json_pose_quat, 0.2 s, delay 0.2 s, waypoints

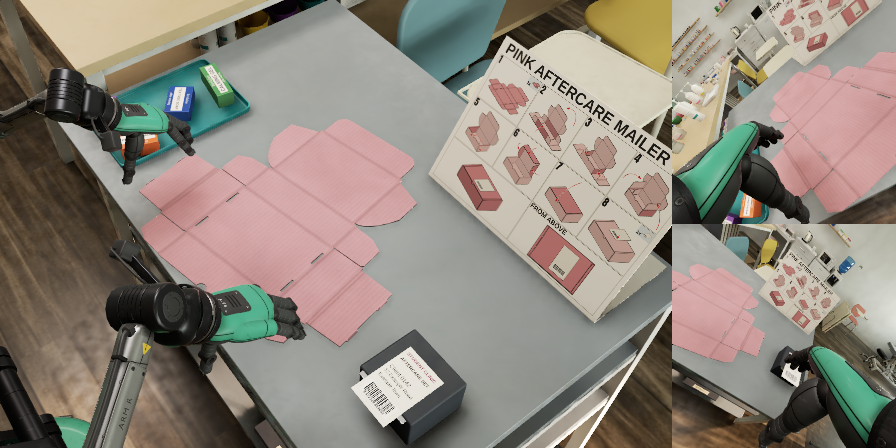R 426 -297 1062, 0 0 -100, 100 0 0, 96, tips 15 -12 123, 21 106 124, 4 103 126, -13 105 122, -28 104 103. L 513 135 973, 0 0 -100, -100 0 0, 96, tips 15 12 123, 21 -106 124, 4 -106 125, -13 -107 122, -28 -104 102. Base. Camera 233 -755 1895, 37 51 -78, 80 -60 0
{"right": {"position": [0.426, -0.297, 1.062], "rotation": [0.002, 0.707, 0.707, 0.000], "gripper": 0.096, "thumb": [0.015, -0.012, 0.123], "index": [0.021, 0.106, 0.124], "middle": [0.004, 0.103, 0.126], "ring": [-0.013, 0.105, 0.122], "little": [-0.028, 0.104, 0.103]}, "left": {"position": [0.513, 0.135, 0.973], "rotation": [0.000, 0.707, -0.707, 0.001], "gripper": 0.096, "thumb": [0.015, 0.012, 0.123], "index": [0.021, -0.106, 0.124], "middle": [0.004, -0.106, 0.125], "ring": [-0.013, -0.107, 0.122], "little": [-0.028, -0.104, 0.102]}, "base": [0.000, 0.000, 0.000]}

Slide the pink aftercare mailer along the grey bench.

{"right": {"position": [0.427, -0.298, 1.061], "rotation": [0.000, 0.707, 0.707, 0.000], "gripper": 0.072, "index": [0.016, 0.106, 0.124], "middle": [0.007, 0.044, 0.078], "ring": [-0.010, 0.040, 0.069], "little": [-0.022, 0.038, 0.061]}, "left": {"position": [0.513, 0.136, 0.973], "rotation": [0.000, 0.707, -0.707, 0.000]}, "base": [0.000, 0.000, -0.001]}
